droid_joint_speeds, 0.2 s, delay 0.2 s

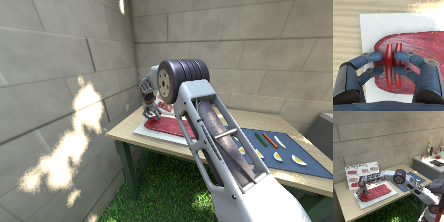R joints -23 48 65 -16 55 142, 1029 251 50, 29 -11 -95, -35 -94 0, 24, tips 18 -20 131, 18 20 130, -18 20 131, -18 -20 131. Torso joints 309. Base. Camera 333 186 460, 89 -4 -46, -4 -100 0

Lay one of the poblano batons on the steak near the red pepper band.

[0.15, -0.29, 0.35, 0.03, -0.09, -0.15, 0.79, 0.000, 0.000, 0.000, 0.000, 0.000, 0.000, 0.000, 0.000, 0.000, 0.000, 0.000, 0.000, 0.000, 0.000, 0.000, 0.00]
